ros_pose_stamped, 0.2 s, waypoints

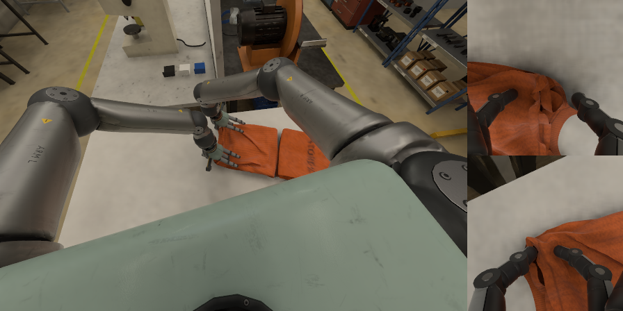R 639 -127 33, 23 -29 -93, -52 -84 14, 21, tips 0 -20 145, 23 102 129, 0 19 146, -23 103 129. L 455 -38 29, 5 -14 -99, 48 87 -10, 69, tips 0 44 145, 23 -101 131, 0 -43 147, -23 -103 129. Base. Camera 116 -18 736, 42 -13 -90, -29 -96 0
right_pose: {position: {x: 0.6390, y: -0.1272, z: 0.0333}, orientation: {x: 0.948, y: -0.255, z: 0.153, w: 0.112}}
right_gripper: {position: 0.0208}
right_thumb: {thumb_x: 0.0000, thumb_y: -0.0198, thumb_z: 0.1452}
right_index: {index_x: 0.0230, index_y: 0.1025, index_z: 0.1289}
right_middle: {middle_x: 0.0000, middle_y: 0.0187, middle_z: 0.1464}
right_ring: {ring_x: -0.0230, ring_y: 0.1029, ring_z: 0.1288}
left_pose: {position: {x: 0.4547, y: -0.0383, z: 0.0287}, orientation: {x: 0.246, y: 0.966, z: -0.062, w: 0.042}}
left_gripper: {position: 0.0692}
left_thumb: {thumb_x: 0.0000, thumb_y: 0.0439, thumb_z: 0.1450}
left_index: {index_x: 0.0230, index_y: -0.1011, index_z: 0.1306}
left_middle: {middle_x: 0.0000, middle_y: -0.0429, middle_z: 0.1466}
left_ring: {ring_x: -0.0230, ring_y: -0.1028, ring_z: 0.1290}
base: {forward: 0.0000, left: 0.0000, turn_left: 0.000}

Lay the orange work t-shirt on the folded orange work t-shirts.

right_pose: {position: {x: 0.6374, y: -0.1300, z: 0.0333}, orientation: {x: 0.947, y: -0.257, z: 0.149, w: 0.126}}
right_gripper: {position: 0.0109}
right_thumb: {thumb_x: 0.0000, thumb_y: -0.0138, thumb_z: 0.1452}
right_index: {index_x: 0.0230, index_y: 0.1028, index_z: 0.1286}
right_middle: {middle_x: 0.0000, middle_y: 0.0137, middle_z: 0.1464}
right_ring: {ring_x: -0.0230, ring_y: 0.1026, ring_z: 0.1282}
left_pose: {position: {x: 0.4547, y: -0.0384, z: 0.0285}, orientation: {x: 0.246, y: 0.966, z: -0.062, w: 0.042}}
left_gripper: {position: 0.0699}
left_index: {index_x: 0.0230, index_y: -0.1035, index_z: 0.1290}
left_middle: {middle_x: 0.0000, middle_y: -0.0424, middle_z: 0.1467}
left_ring: {ring_x: -0.0230, ring_y: -0.1030, ring_z: 0.1289}
base: {forward: 0.0001, left: 0.0003, turn_left: 0.001}
